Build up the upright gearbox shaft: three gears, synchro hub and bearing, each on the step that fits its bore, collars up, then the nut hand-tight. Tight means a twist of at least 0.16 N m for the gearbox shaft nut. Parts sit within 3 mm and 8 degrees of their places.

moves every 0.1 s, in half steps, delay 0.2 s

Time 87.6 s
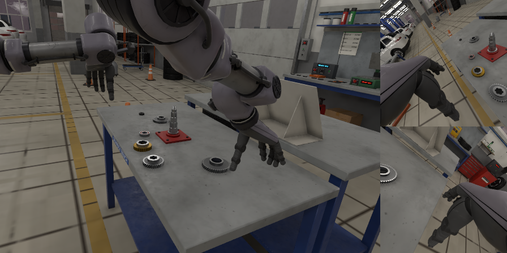C520 R552577394500600500587500549096t515488623i526605624m505606625r484606622l460602603e498490316 L441549450505600506545503411096t515512623i526395624m505394625r484394622l460398603e381514381

hold
Lm500502500
Lm500519499r501511501l500502501
Lm500544485r504542494l505524507
Lm500556462r505564467l511553495
Li500501500m500543456r504552447l512561468
Lm500519467r501525456l508541453
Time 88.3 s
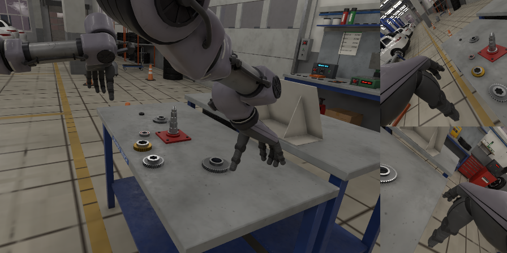C520 R552577394500600500587500549096t515488623i526605624m505606625r484606622l460602603e498490316 L441549450505600506545503411087t515512623i526395624m505426618r486421621l463411608e381514381

Lm500505486r500505477l502512464
Li500499500m500502493r500501493l499499484
Li500501501m500500495r500500495l500499494
R507500496501502498500 L508502502501500498500t500497501i499508501r500499496l500500496
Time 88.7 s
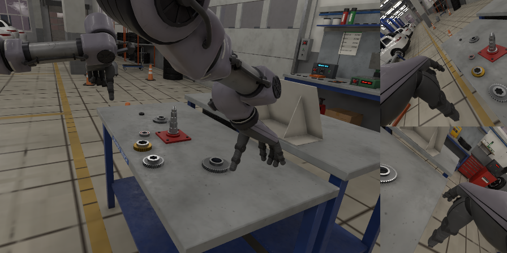C520 R552577394500600500587500549096t515488623i526605624m505606625r484606622l460602603e498490316 L441549450505600506545503411072t515512623i526396625m505456579r489460572l473464566e381514381

R518498488503504497500 L517506505502502494500t500493501i499510501
R534498474504508493500 L535514507503502490500t500490501i499506500
R545496460507512489500 L547522508504504486500t500494501i500504500
R558492445508514484500 L569526514505504481500t500495500i500504500
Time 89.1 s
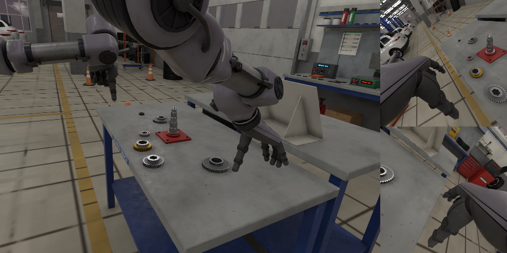C520 R555576392502600501588498547096t515488623i526605624m505606625r484606622l460602603e497491315 L444549451508599507544503410063t515508624i525404626m505456574r489460566l473462560e383515381

R562486429509516482500 L580530517506506477500t500498500i500502500
R563480415507518479500 L590534519507506475500t500488501i499511501m500500499r500500499l500500499
R556474411508518477500 L592536520507506473500t500499500i500501500m500501500r500499500l500501500
R546468409507516475500 L594536520507506473500t500498500i500503500r500499500l500500501
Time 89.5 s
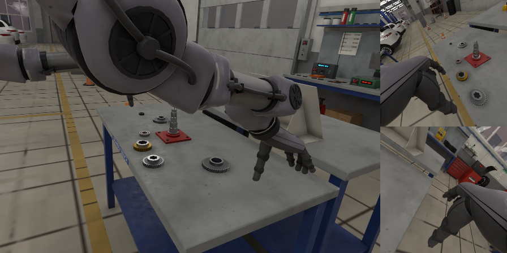C520 R565575382511599506591487538096t515488623i526605624m505606625r484606622l460602603e492501306 L456554454519598509542500409055t515501625i525407626m505456574r489460566l473462560e392517378

R539462407505514474500 L592536520507504473500t500503499i501495499m500500501r500500501l500500501
R530454407504512476500 L590536519507504473500
R522448407504512476500 L586534520505504472500
R511442408502510476500 L578530518504504476500
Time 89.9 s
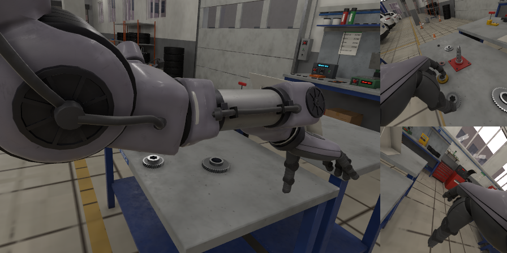C520 R576568363529595508592470527096t515488623i526605624m505606625r484606622l460602603e484511294 L476562458537592512538497407050t515498625i524411626m505457574r489459566l473463560e405519377

R504436414502508476500 L566526515505502481500
R496430418503506474500 L555522512505502483500
R490426421503506474500 L545518510502502486500
R482426427502504476500 L533514507503502490500
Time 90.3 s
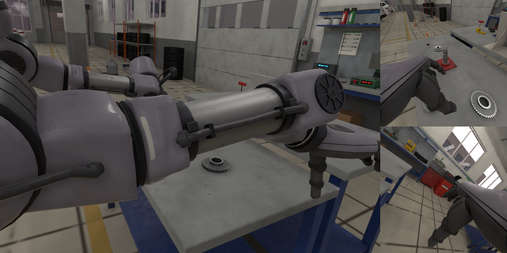C520 R580555344545589508587454520096t515488623i526605624m505606625r484606622l460602603e475517280 L494568462552584513534494406052t515499624i525408625m505456574r489460567l473463560e416518378

R477426436502502478500 L525510507502500494500
R475430446499502481500 L515506504501500496500
R474438456500502484500
R476446465500500485500
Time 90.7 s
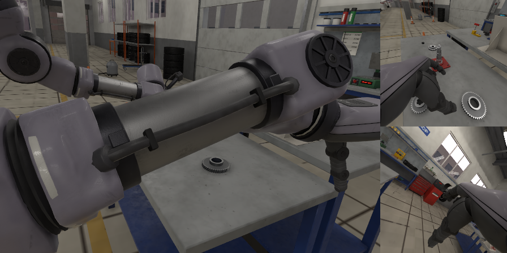C520 R576537327561578508577438516096t515488623i526605624m505606625r484606622l460602603e465520267 L502571464559579514533492406052t515499624i525408625m505456574r489460567l473463560e422516380

R478458472501500488500
R483464479501500490500 L500500500
R487474486500500494500
R493486494
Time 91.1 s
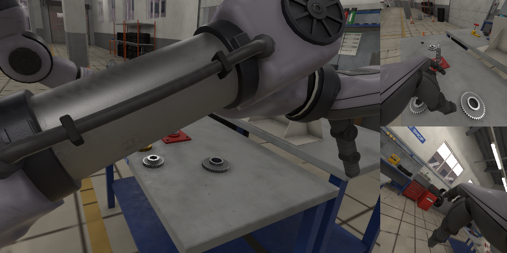C520 R571526320569572508570431516096t515488623i526605624m505606625r484606622l460602603e459521259 L503571464560579514533492406052t515499624i525408625m505456574r489460567l473463560e423516380

R497494497501500498500
hold
R500500500
hold
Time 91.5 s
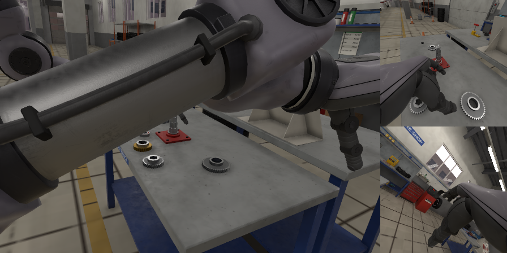C520 R570523319570571508569429516096t515488623i526605624m505606625r484606622l460602603e457521257 L503571464560579514533492406052t515499624i525408625m505456574r489460567l473463560e423516380

B499503497
B497511489
B494522478
B492534467
B490545458
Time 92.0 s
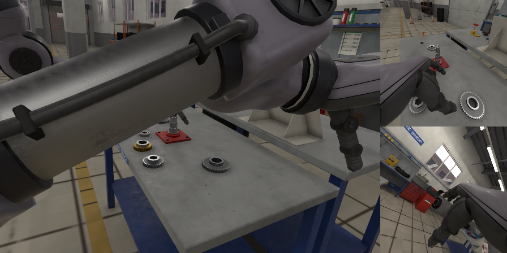C520 R569523318571570507569429515096t515488623i526605624m505606625r484606622l460602603e455521258 L504572464560579513532492405052t515499624i525408625m505456574r489460567l473463560e422516381

B488553450
B487560442
B486564438
B486567435
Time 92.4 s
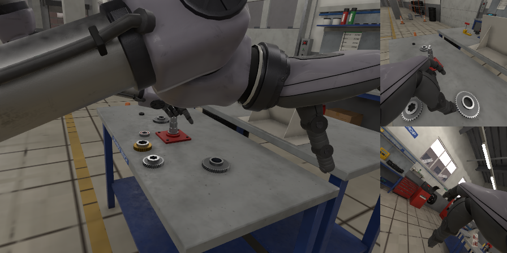C520 R558523315571570499570429507096t515488623i526605624m505606625r484606622l460602603e438521268 L510571467561579506521492402052t515499624i525408625m505456574r489460567l473463560e419516394

B486568434
B486565437
B487561441
B488555447
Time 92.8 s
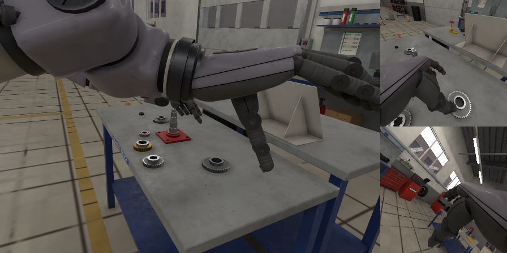C520 R539523312570571486571429494096t515488623i526605624m505606625r484606622l460602603e413520288 L520572470561579495502492400052t515499624i525408625m505456574r489460567l473463560e418516415

B489548454
B491539462
B493527473
B496517483
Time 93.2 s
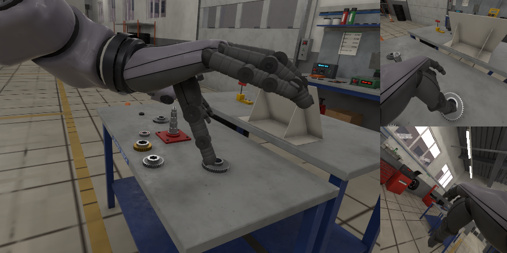C520 R523523312567570475569429483096t515488623i526605624m505606625r484606622l460602603e395520308 L530571472559579486486492401052t515499624i525408625m505456574r489460567l473463560e420516434

hold
hold
hold
hold
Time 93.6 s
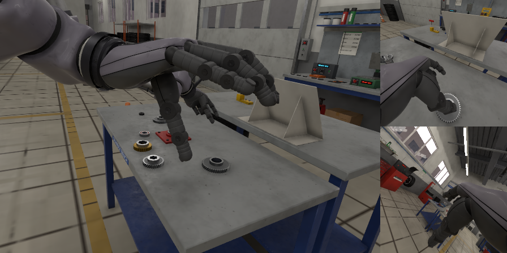C520 R518523313565570471567429479096t515488623i526605624m505606625r484606622l460602603e389521316 L533571472558579482481492402052t515499624i525408625m505456574r489460567l473463560e422516440

hold
hold
hold
R500504500 L500504500
R500516500e500516500 L500516500e500516500
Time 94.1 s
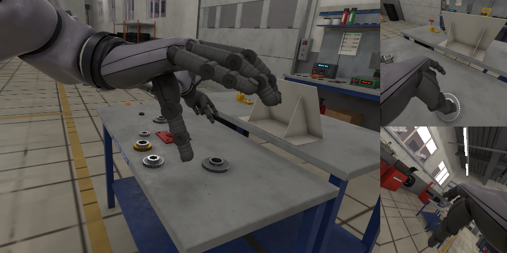C520 R518523312565570471568429479096t515488623i526605624m505606625r484606622l460602603e389521316 L533571472558579482481492402052t515499624i525408625m505456574r489460567l473463560e421516440

R500530500e500532500 L500530500e500532500
R500544500e500544500 L498544499e500544500
R500550500e498544501 L500552500e502542501
R500550500e498542501 L500552500e502542499
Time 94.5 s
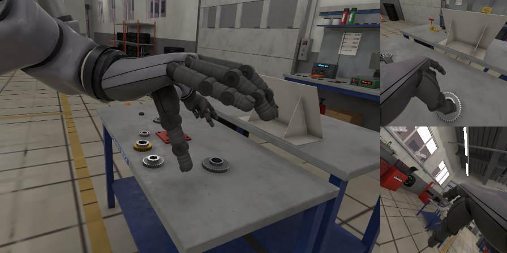C520 R518527313565570471568429479096t515488623i526605624m505606625r484606622l460602603e389524316 L533575472558579482481492402052t515499624i525408625m505456574r489460567l473463560e422519440

R500546500e498542499 L500544500e502542501
R500542500e500542500 L500542500e500544500
R500540500e500542500 L500540500e500542500
R500542500e500542500 L500542500e500542500
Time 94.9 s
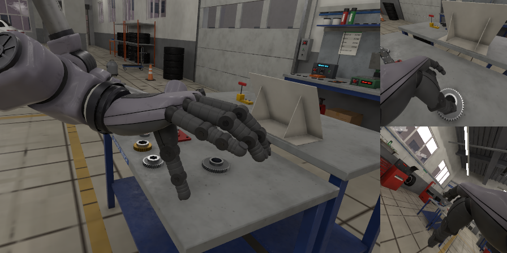C520 R518538313565570471568429479096t515488623i526605624m505606625r484606622l460602603e389533316 L533586472558579482481492402052t515499624i525408625m505456574r489460567l473463560e422528440

R500542500e500542500 L500540500e500542500
R500542500e500542500 L500542500e500542500
R500542500e500542500 L500542500e500542500
R500542500e500542500 L500542500e500542500
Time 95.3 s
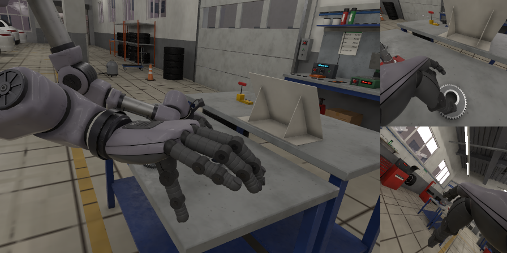C520 R518547313565570471568429479096t515488623i526605624m505606625r484606622l460602603e389541316 L533595472558579482481492402052t515499624i525408625m505456574r489460567l473463560e422537440

R500542500e500542500 L500542500e500542500
R500536500e501542498 L500536500e498542499
R500524500e502538499 L500524500e496538501
hold
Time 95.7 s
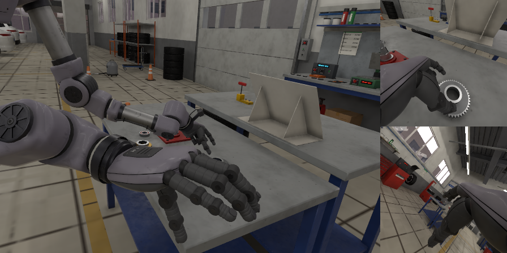C520 R518556313565570471568429479096t515488623i526605624m505606625r484606622l460602603e389550316 L533604472558579482481492402052t515499624i525408625m505456574r489460567l473463560e422546440

hold
hold
hold
hold
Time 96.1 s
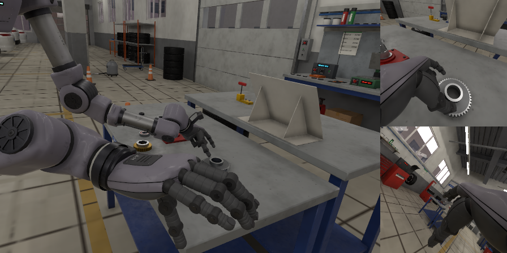C520 R518557313565570471567429479096t515488623i526605624m505606625r484606622l460602603e390555316 L533606472559579482481492402052t515499624i525408625m505456574r489460567l473463560e421551440

L509502496t500497500i500504500
L518506494t500494500i499507500
L523512491
L523520491t500495500i500506500
L518530494t500495500i500506500
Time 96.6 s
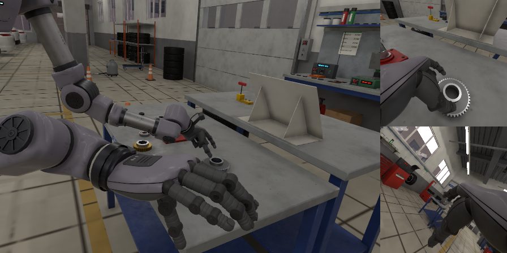C520 R518558313565570471568429479096t515488623i526605624m505606625r484606622l460602603e389555316 L535606471559579482481492402048t515497624i524411625m505456574r489460567l473463560e423550439

L509536496t500495500i500506500
L502536499i500505500
L501528498t500497500i500505500
L500520500t500497500i500505500
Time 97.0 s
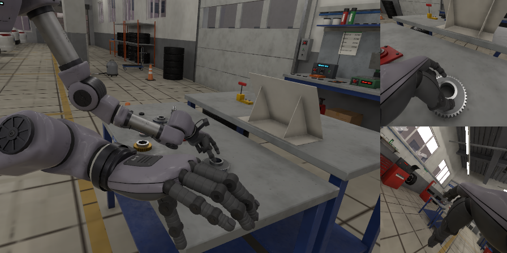C520 R518558312565570471567429479096t515488623i526605624m505606625r484606622l460602603e389555316 L538611470558579482481492402039t515491624i524418625m505456574r489460567l473463560e430548438

L500516500t500497500i500500501
Lt500497500
Lt500494500i500506500r500500499l500500499
Lt501481497i499519496m500500497r500500497l500500498
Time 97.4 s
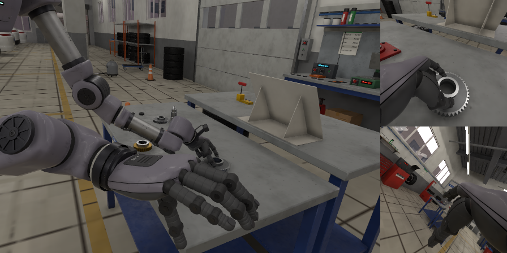C520 R518558313565570471567429479096t515488623i526605624m505606625r484606622l460602603e389555316 L539616470559579482481492402034t515488624i523422626m505456574r489460567l473463560e432547438

Lt502469493i497531491l500500497
Lt502466491i497533489m500500497r500500497
L497506497t502464491i497534489m500500497r500500497l500500497
Lm500500497r500500497
Lt503465491m500500497r500500497l500500498
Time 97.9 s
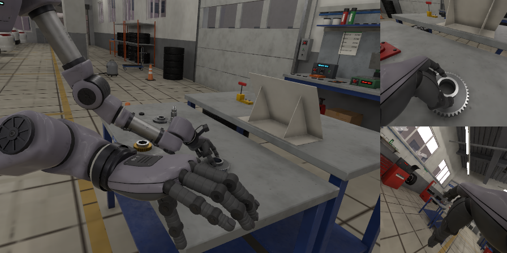C520 R518558313565570471567429479096t515488623i526605624m505606625r484606622l460602603e389555316 L539616470559579482481492402031t515486624i523423625m505456572r489460564l473463558e432547438

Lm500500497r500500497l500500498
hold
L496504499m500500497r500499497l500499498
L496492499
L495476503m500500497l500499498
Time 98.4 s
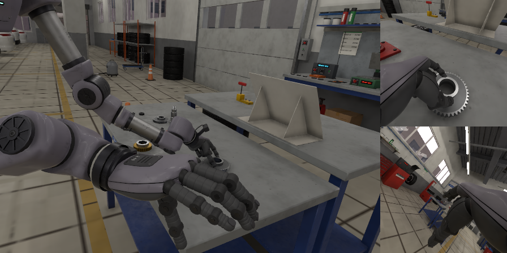C520 R518558313565570471567429479096t515488623i526605624m505606625r484606622l460602603e389555316 L539616470559579482481492402031t515485624i523423625m505456567r489460559l473462554e432547438

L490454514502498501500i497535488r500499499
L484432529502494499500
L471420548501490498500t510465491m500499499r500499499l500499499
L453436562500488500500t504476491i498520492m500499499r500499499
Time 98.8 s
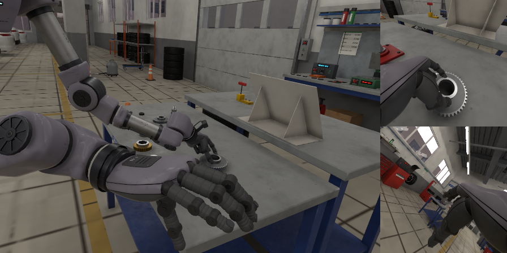C520 R518558312565570471568429479096t515488623i526605624m505606625r484606622l460602603e389555316 L537611471558579483482492402028t510484624i523426625m505456564r488458557l473461552e429548439

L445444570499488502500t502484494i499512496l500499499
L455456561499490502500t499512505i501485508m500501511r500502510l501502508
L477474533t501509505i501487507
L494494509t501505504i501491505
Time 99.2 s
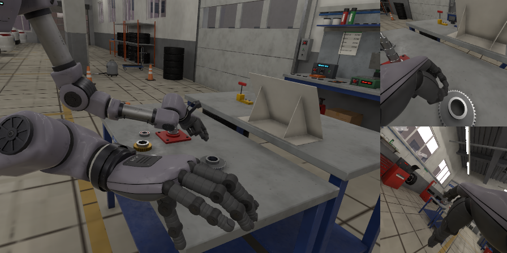C520 R518558312565570472568429479096t515488623i526605624m505606625r484606622l460602603e389555316 L529598483560579487489492401000t514459620i521452619m505455563r488457556l472460551e418551446

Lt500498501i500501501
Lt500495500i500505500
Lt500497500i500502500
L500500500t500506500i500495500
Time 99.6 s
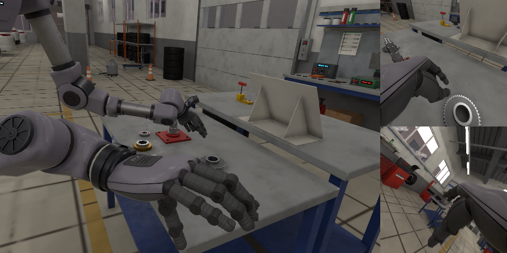C520 R518558312565570471568429479096t515488623i526605624m505606625r484606622l460602603e389555316 L526595487560579489492492401001t515465624i521442625m505456574r489460566l473463559e415551450

Lt500510500i501490500
Lt500513500i501488500
Lt500513500i501488500
Lt500512500i501488500
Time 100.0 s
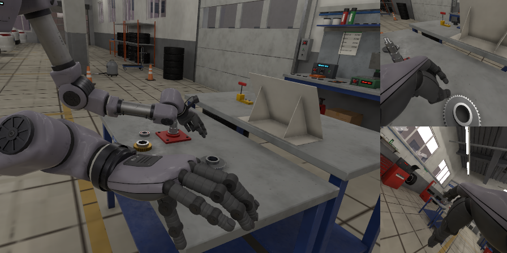C520 R518558312565570471568429479096t515488623i526605624m505606625r484606622l460602603e389555316 L526595487560579489492492401008t515470624i522437625m505456574r489460566l473463559e415551450

Lt500512500i501488500
Lt500512500i501489500
Lt500512500i501489500
Lt500512500i501489500
